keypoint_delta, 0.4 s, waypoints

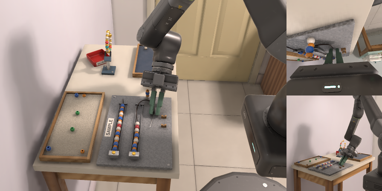R 34 622 637, -18 70 -69, 97 0 -26, 10. Base. Camera 637, 0 66 75, 100 0 0

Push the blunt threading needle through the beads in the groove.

R500501499508501499490501504 B500500500
